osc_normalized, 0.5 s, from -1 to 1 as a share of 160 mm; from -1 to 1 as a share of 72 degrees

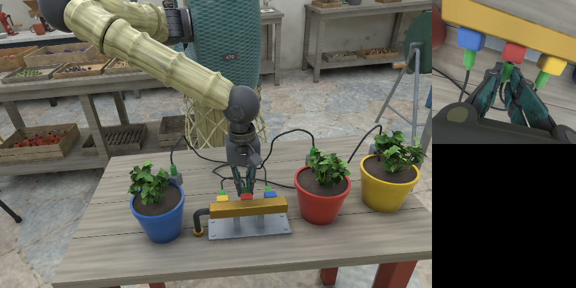R 747 -100 86, 0 1 -100, -15 -99 -1, 14. Camera 1330 -246 588, -84 12 -52, 19 98 -8

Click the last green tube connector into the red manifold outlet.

[0.055, -0.005, 0.002, 0.000, 0.000, 0.000, 1.00]
